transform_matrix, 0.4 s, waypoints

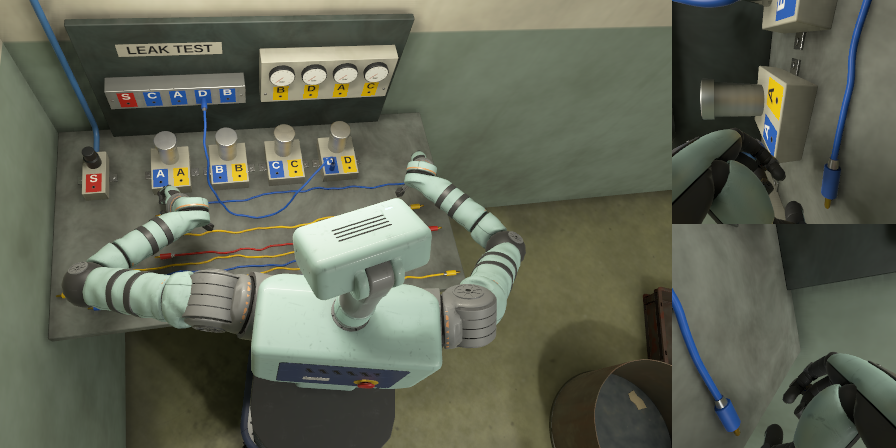R 575 -273 55, 13 -54 -83, 97 24 0, 14, tips 14 21 90, 14 58 92, 5 37 62. L 369 459 46, -13 59 -80, -98 -21 0, 14, tips 14 -20 90, 15 -56 91, 5 -37 62. Base. Camera -228 137 1340, 42 -11 -90, 5 -99 14
right matrix: -0.203 0.970 0.132 0.575 0.806 0.242 -0.540 -0.273 -0.556 -0.003 -0.831 0.055; gripper: 0.014; thumb: 0.014 0.021 0.090; index: 0.014 0.058 0.092; middle: 0.005 0.037 0.062
left matrix: 0.167 -0.978 -0.126 0.369 -0.783 -0.209 0.585 0.459 -0.599 0.001 -0.801 0.046; gripper: 0.014; thumb: 0.014 -0.020 0.090; index: 0.015 -0.056 0.091; middle: 0.005 -0.037 0.062
base: 0.000 0.000 0.000

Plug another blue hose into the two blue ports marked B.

right matrix: -0.218 0.966 0.141 0.573 0.802 0.259 -0.539 -0.274 -0.557 -0.004 -0.831 0.050; thumb: 0.014 0.021 0.091; middle: 0.005 0.037 0.061
left matrix: 0.186 -0.972 -0.141 0.368 -0.779 -0.234 0.582 0.458 -0.599 0.002 -0.801 0.044; thumb: 0.014 -0.021 0.091; index: 0.014 -0.058 0.092; middle: 0.005 -0.037 0.063
